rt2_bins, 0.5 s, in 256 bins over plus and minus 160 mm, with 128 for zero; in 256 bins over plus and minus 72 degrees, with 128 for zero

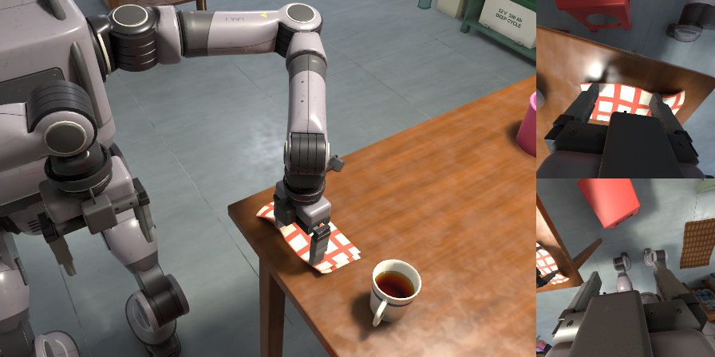R 396 75 223, 0 0 -100, 0 -100 0, 94. L 389 391 26, -1 -1 -100, -100 -8 1, 92. Camera 842 49 735, -61 37 -70, 51 86 0

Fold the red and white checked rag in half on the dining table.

0 128 128 128 128 128 128 0 128 128 121 128 128 128 5
